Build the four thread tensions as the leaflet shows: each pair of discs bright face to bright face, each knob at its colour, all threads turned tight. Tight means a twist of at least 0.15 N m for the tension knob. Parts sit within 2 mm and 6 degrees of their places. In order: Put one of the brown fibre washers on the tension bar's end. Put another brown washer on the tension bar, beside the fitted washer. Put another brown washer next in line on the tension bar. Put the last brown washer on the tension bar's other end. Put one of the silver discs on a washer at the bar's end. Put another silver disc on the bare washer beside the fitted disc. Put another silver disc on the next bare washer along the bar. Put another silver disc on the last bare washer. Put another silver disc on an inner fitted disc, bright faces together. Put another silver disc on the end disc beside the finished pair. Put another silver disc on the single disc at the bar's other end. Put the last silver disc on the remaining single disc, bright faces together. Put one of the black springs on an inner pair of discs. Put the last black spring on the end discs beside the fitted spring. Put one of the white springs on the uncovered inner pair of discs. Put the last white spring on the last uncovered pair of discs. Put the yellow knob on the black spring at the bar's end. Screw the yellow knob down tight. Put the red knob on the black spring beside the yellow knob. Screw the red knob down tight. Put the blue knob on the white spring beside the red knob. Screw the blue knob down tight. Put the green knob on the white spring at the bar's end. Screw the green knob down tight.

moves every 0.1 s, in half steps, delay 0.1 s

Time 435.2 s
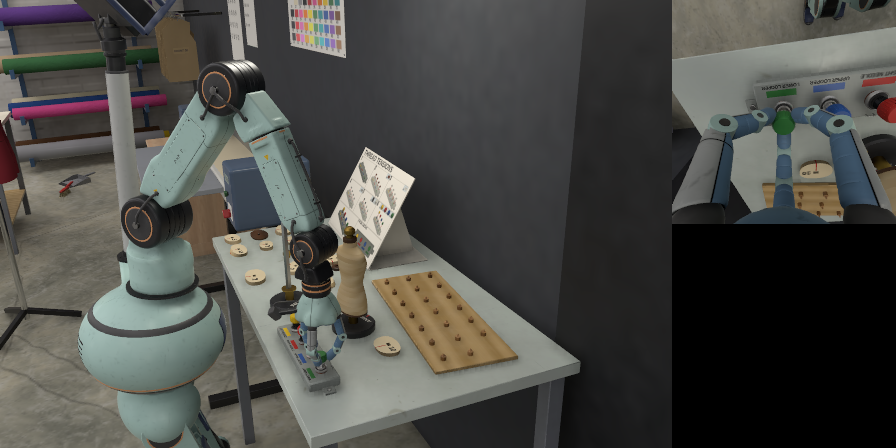C521 R485678534500600500555500583020t500481646i516509646m485509646e449541557

R498498499500608500500t500514493
R498500499500608500500
R500500500500606500500
R500498500500608500500
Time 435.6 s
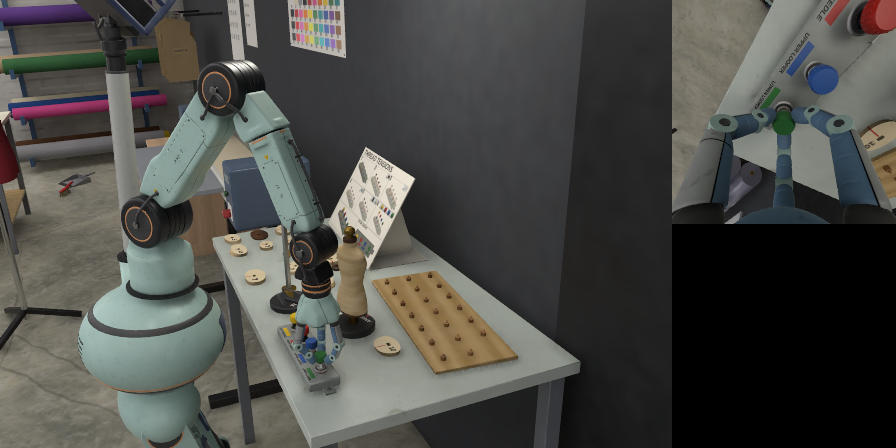C521 R485678534500600500596500527020t500481645i516509646m485509646e449541557

R500498500500610500500
R500500500500610500500
R500500500500608500500
R499498502500606500500
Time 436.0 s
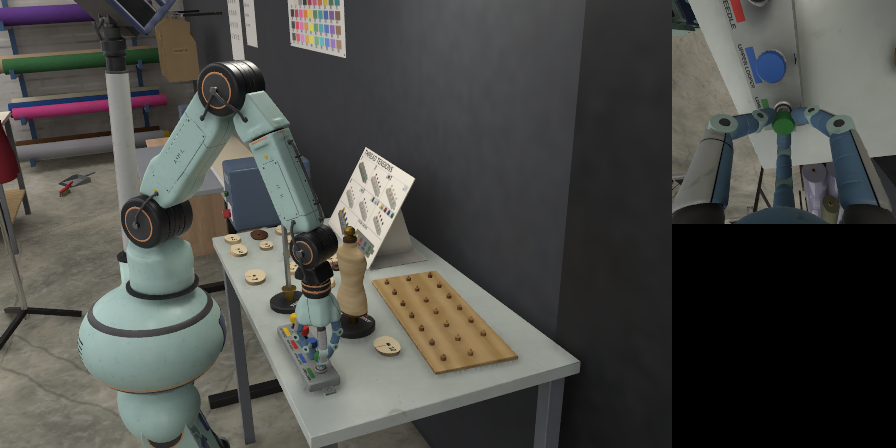C521 R485678534500600500580500440020t500481645i516509646m485509646e449541557

R499498502500608500500
R500500500500608500500
R500500500500606500500
R499498502500606500500
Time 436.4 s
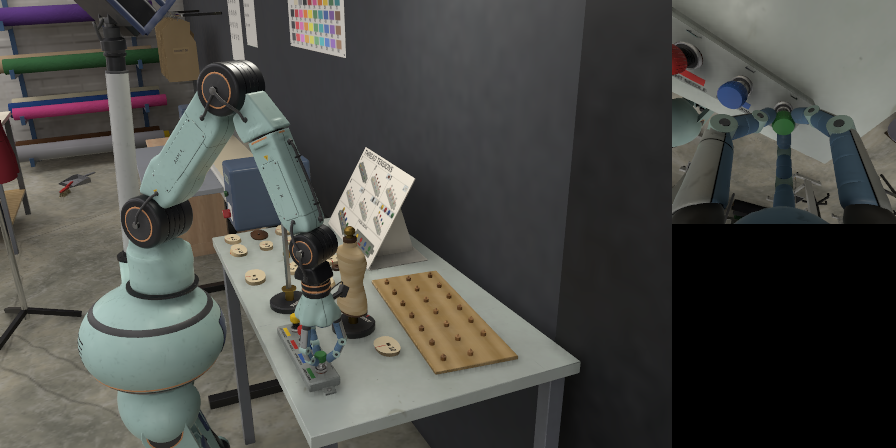C521 R485678534500600500512500401020t500481645i516509646m485509646e448541557

R499498502500608500500
R500500500500610500500
R500500500499608502500
R500498500499606502500
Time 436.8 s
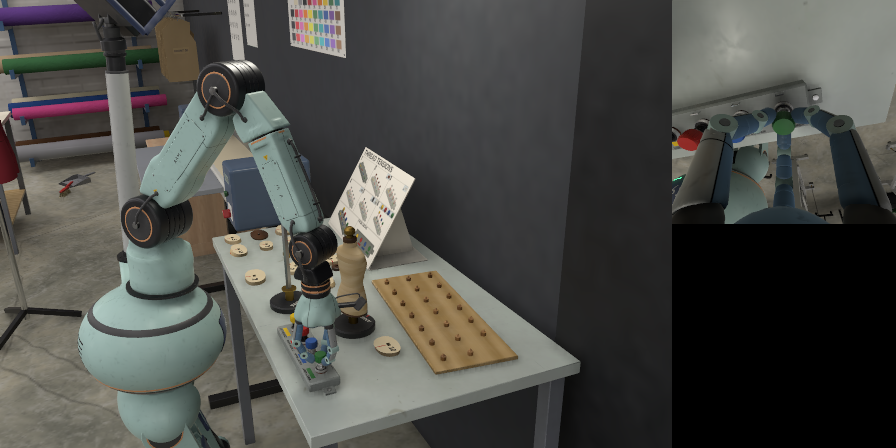C521 R485678534500600500444500417020t500481645i516509646m485509646e449541557

R500498500500608500500
R500500500498608499500
R500500500498606499500
R502498501500606500500
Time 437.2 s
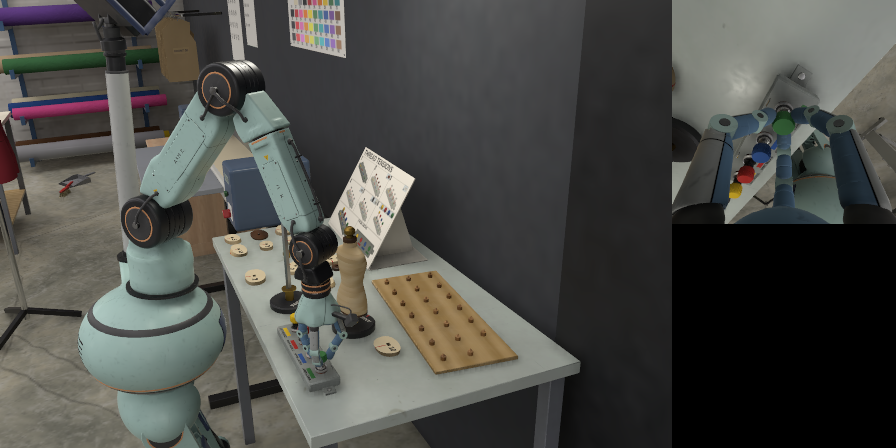C521 R485678534500600500400500493020t500481645i516509646m485509646e449541557

R500498500500602500500
R500500500500564500500
hold
R500498500500504500500t500512495i484491492m516490491
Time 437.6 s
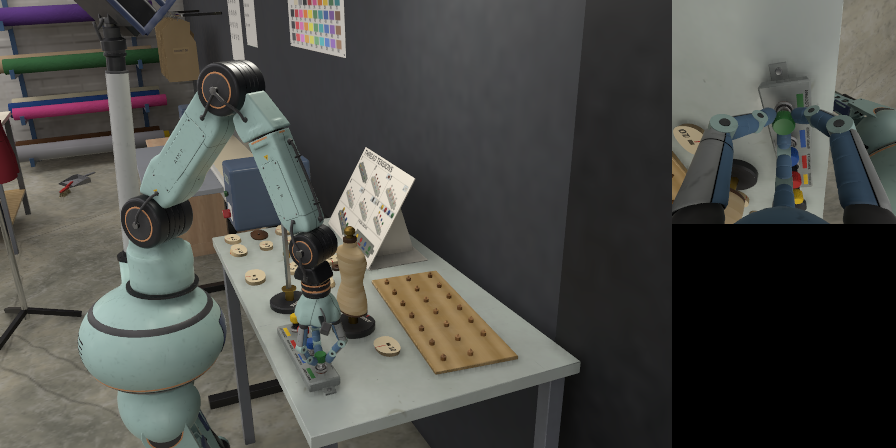C521 R485678534500600500405500531020t500481645i515509646m484509646e449541557

hold
Rt500509496i487493494m513492493
Rt500507497i490495495m510494495
R500500500500498500500t500503499i496498498m503498498
R500500500500494500500t500499500i501500500m499500500
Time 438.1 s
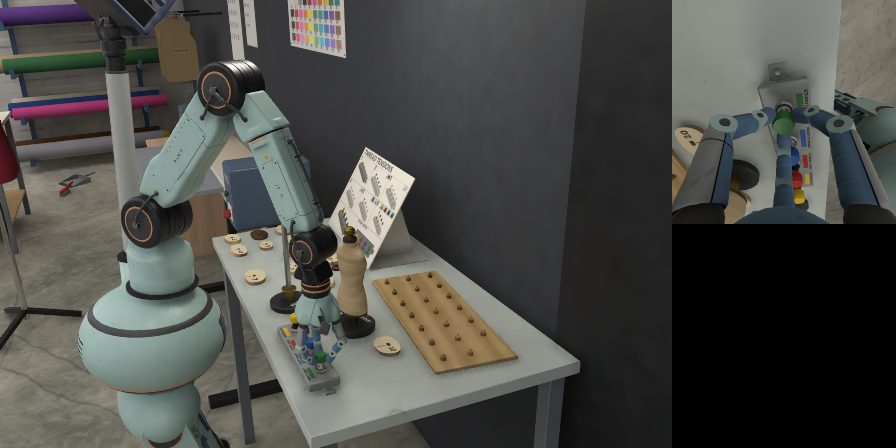C521 R485678534500600500405500531022t500481646i516509646m483509646e448540557

R500500500500490500500t500497500i503501500m498501500
R500500500500482500500m498501500
R500500500500448500500
R500500500500412500500i501501500m498501500
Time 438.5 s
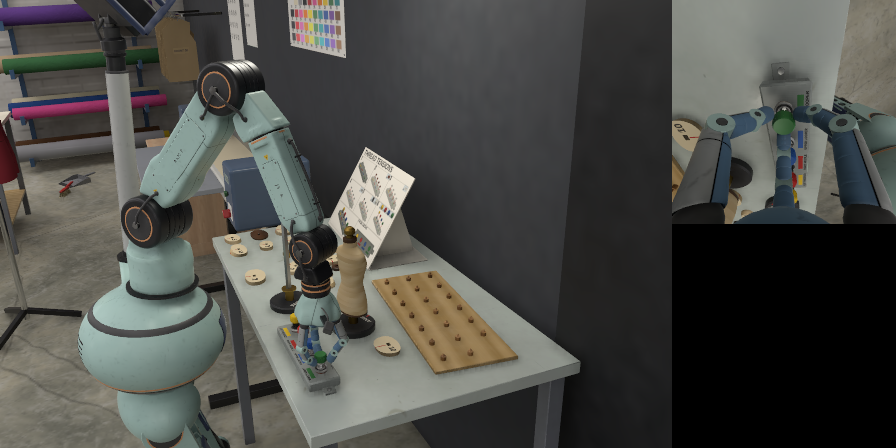C521 R485678534500600500400500502027t500478646i519510646m481510646e448540557

R500500500500394500500i501501500m498501500
R500500500500392500500t500499500i501501500
R500500500502392501500i501501500m499501500
R500500500502392501500
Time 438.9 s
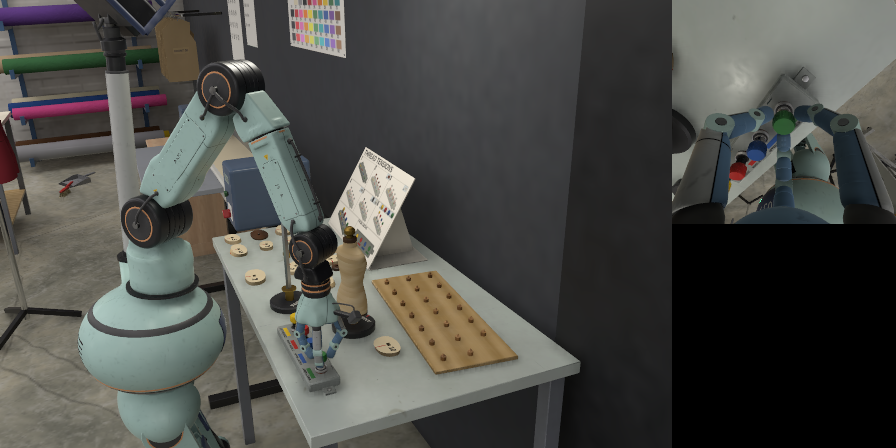C521 R485678534500600500423500436030t500477646i520511646m480511646e448541557

R500500500500394500500
R500500500500392500500
R500500500500392500500
R500500500501392498500
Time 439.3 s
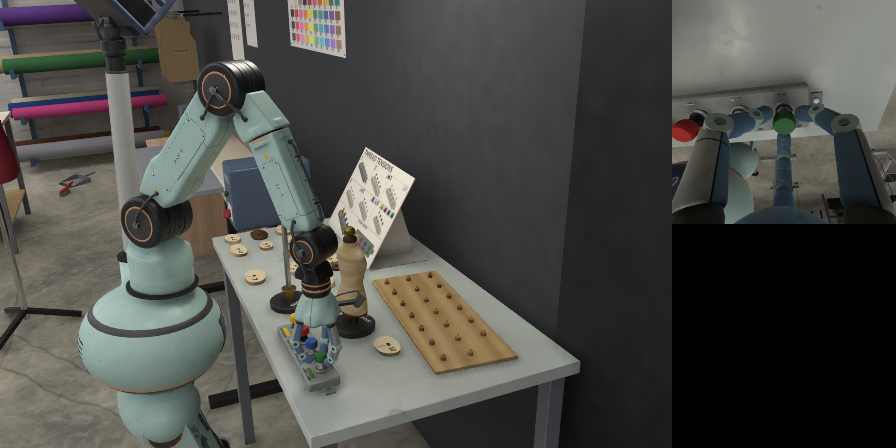C521 R485678534500600500494500400031t500477646i520512646m480512647e449541557

R500500500502394501500
R500500500502394501500
R500500500500390500500
R501500498500392500500
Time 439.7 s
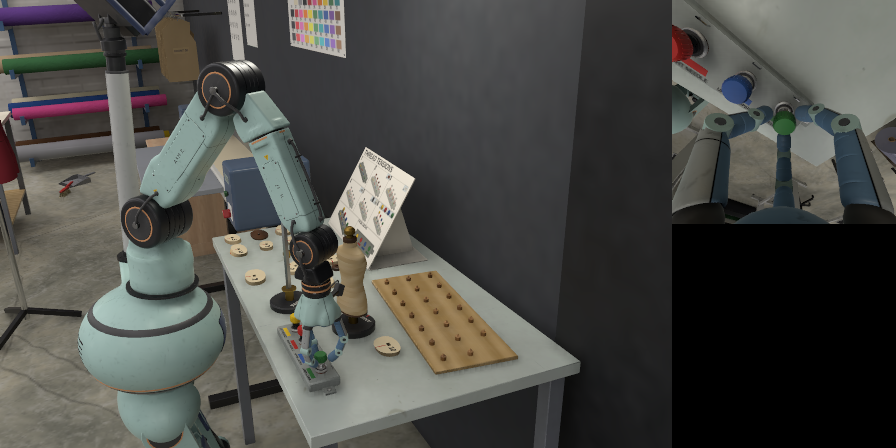C521 R485678534500600500575500434031t500477646i520512646m480512647e448540557

R500500500500394500500
R500500500500392500500
R500500500500394500500
R500500500502390501500
